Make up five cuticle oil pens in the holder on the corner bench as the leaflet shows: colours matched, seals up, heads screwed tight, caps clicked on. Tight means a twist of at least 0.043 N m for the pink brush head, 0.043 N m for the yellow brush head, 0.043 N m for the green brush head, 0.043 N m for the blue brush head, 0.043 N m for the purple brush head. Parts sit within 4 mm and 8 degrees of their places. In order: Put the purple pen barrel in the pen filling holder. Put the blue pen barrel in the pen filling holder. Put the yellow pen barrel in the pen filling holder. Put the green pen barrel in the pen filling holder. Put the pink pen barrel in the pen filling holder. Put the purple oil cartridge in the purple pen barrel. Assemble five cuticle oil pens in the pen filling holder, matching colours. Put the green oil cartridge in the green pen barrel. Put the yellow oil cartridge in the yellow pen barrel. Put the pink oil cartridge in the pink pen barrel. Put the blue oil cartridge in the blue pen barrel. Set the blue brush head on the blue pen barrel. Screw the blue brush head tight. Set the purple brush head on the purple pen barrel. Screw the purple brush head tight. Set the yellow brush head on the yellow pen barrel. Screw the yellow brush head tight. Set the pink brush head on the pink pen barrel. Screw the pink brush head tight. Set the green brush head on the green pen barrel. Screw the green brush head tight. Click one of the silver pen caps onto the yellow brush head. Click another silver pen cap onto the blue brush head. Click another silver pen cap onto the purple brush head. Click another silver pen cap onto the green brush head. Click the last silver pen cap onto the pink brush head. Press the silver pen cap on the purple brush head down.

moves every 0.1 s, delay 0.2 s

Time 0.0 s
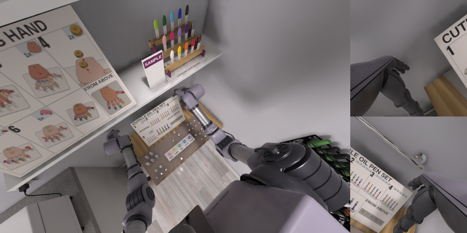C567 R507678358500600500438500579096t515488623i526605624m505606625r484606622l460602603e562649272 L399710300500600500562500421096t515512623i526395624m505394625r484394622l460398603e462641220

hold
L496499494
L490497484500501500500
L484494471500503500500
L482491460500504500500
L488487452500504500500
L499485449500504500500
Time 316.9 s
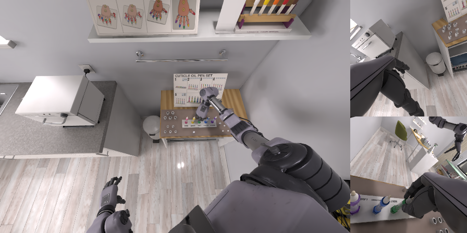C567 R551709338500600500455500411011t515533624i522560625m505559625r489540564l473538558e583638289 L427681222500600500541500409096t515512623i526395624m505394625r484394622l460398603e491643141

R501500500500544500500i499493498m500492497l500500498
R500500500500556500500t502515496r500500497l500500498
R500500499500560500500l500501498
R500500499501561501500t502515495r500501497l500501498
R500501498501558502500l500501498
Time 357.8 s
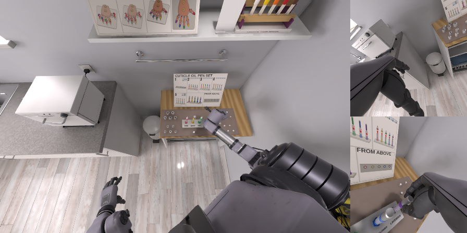C567 R579704338499600503584499555016t514530624i522564626m505560624r488543556l472540551e600643252 L427681222500600500541500409096t515512623i526395624m505394625r484394622l460398603e491643141

R500500500500502500500t500497500i500503500m500504500r500500504l500499504
Rt500497500m500505500r500500503l500499504
hold
hold
hold
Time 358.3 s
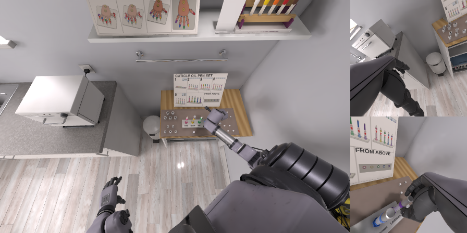C567 R579704338499600503585499553031t515524624i523570625m505569625r489540565l473538558e599643253 L427681222500600500541500409096t515512623i526395624m505394625r484394622l460398603e491643141

R500491501498500499500t500503500i500497500m500497500
R501481500497499499500t500504500i500498500m500499500
R508475499498495500500t501512498i500494499m500495499r500500498l500500498
R517479495498490500500t500501500i500498500m500499500r500500501l500499500
R525499492499486500500t501506499i500496499m500496499r500500499l500500499
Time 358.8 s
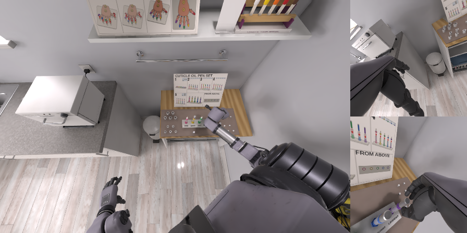C567 R579699338500600501584500554027t515527624i522569625m505568625r489540566l473538559e601642254 L427681222500600500541500409096t515512623i526395624m505394625r484394622l460398603e491643141

R527521491500483500500t500495501i500501500m500501500r500500501l500500501
R524537491500482500500m500501501
R518541494500483500500i500502501
R512542497500484500500
R507539497500485501500
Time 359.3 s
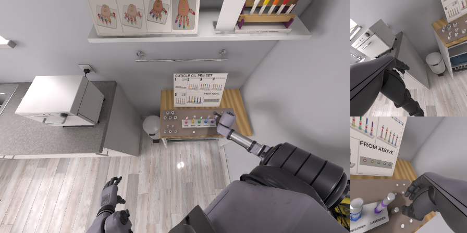C567 R592706334500600500566500575024t515528624i522567625m505567625r489540566l473538559e618631251 L427681222500600500541500409096t515512623i526395624m505394625r484394622l460398603e491643141

R503531498501488501500
R501522499501492500500
R500511500
hold
hold
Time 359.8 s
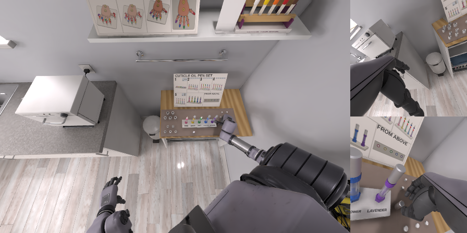C567 R595722333500600500548500588026t515527624i522567626m505567626r489540566l473538559e614634247 L427681222500600500541500409096t515512623i526395624m505394625r484394622l460398603e491643142

hold
R499508501
R498515501t500502500i500497500m500498500
R498517501t500505500i499494500m500494500
R499514500
R500508500500499500500t500504500i499494499m500494499
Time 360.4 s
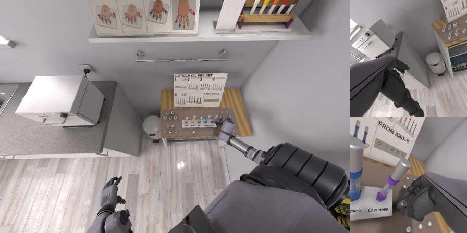C567 R594725334500600500548500588025t515527624i522567626m505567626r489540566l473538559e611636247 L427681222500600500541500409096t515512623i526395624m505394625r484394622l460398603e491643141

R500503500t500503500i499494499m500494499
R500500500500499500500t500503500i499495500m500495500
R500500500500499500500t500499500i500501500m500496500
Rt500503499i500499499m500500499
Rt501509497i500496498m500498498r500500498l500500499
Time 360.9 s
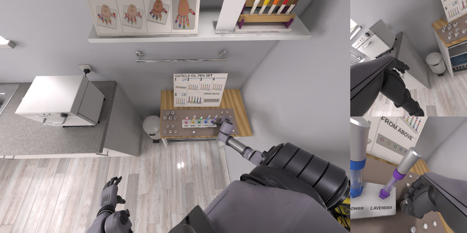C567 R594729334500600500547500588012t515532625i521559625m505558625r489540566l473538559e609638247 L427681222500600500541500409096t515512623i526395624m505394625r484394622l460398603e491643141

Rt501512497m500497498r500500497l500500497
Rt501510498
R500498500t500508498i500495499r500500497
R500489499m500496498r500500497l500500498
R498478497t500508497l500500498
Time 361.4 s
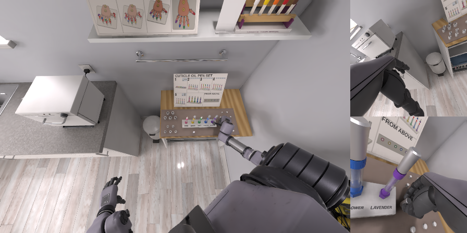C567 R594729334500600500547500588010t516534624i522559625m505558625r489540563l473538557e609638247 L427681222500600500541500409096t515512623i526395624m505394625r484394622l460398603e491643141

R491468490r500500497l500500498
R483461483t501509497i500494498l500501498
R473459479t501511497m500495498r500501497l500501498
R467462482t501512497i499493498m500494498l500501498
R460465490r500501498l500501498
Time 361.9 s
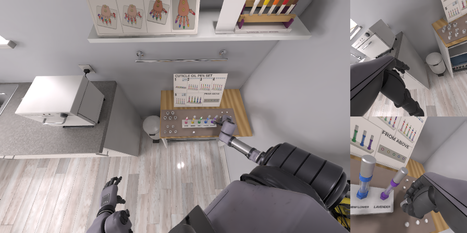C567 R590716330500600500547500588010t515534624i521559625m505558624r489540559l473538554e616633243 L427681222500600500541500409096t515512623i526395624m505394625r484394622l460398603e491643141

R457467499i499493497r500501499
R455470512r500501499l500501499
R455474522
R457479527
R460485526
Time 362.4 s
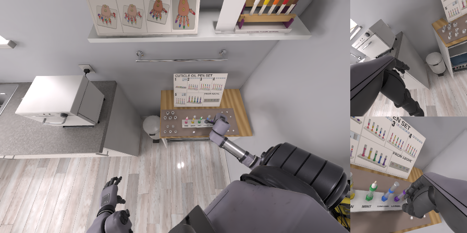C567 R570698327500600500547500588009t515534624i521558625m505557625r488542556l472539551e606639239 L427681222500600500541500409096t515512623i526395624m505394625r484394622l460398603e491643142

R469495519
R479503510
R490504504
hold
hold
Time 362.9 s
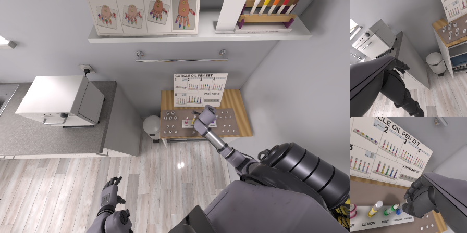C567 R552692338500600500547500588009t515534624i521558625m505557625r488542556l472540551e584649246 L427681222500600500541500409096t515512623i526395624m505394625r484394622l460398603e491643142

hold
hold
hold
R500502500
R500504500
R500506500499500501500
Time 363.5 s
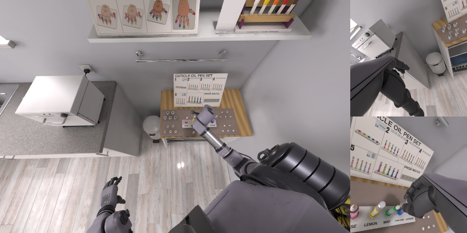C567 R551692338500600500547500588009t515534624i521558625m505557625r488542556l472540551e583649247 L427681222500600500541500409096t515512623i526395624m505394625r484394622l460398603e491643141

R500507500
R500510501t502513496r500501500
R500513500
R500512500
R500509500
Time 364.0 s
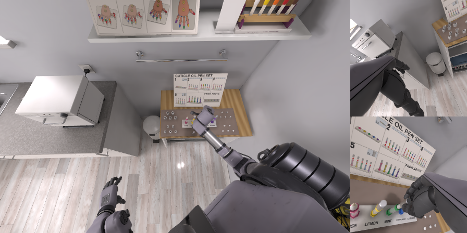C567 R551696338499600499547501588009t515534624i521558625m505557625r488542556l472540551e583649247 L427681222500600500541500409096t515512623i526395624m505394625r484394622l460398603e491643141

R500507500
R500506500
R500504500
hold
R500500500
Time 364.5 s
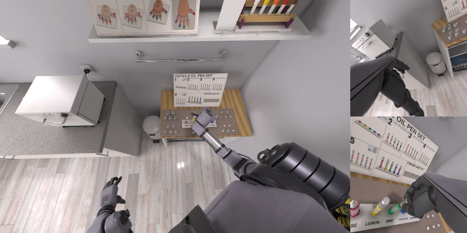C567 R551701338499600499547501588009t515534624i521558625m505557625r488543556l472540551e582649246 L427681222500600500541500409096t515512623i526395624m505394625r484394622l460398603e491643141

hold
Rt502515495i499492498m500493497
R500502500t503522491i499489496m500490495
R500505499t503523491i499488496
R500506499t502524491i499486495m500488495
R501507498t502523491
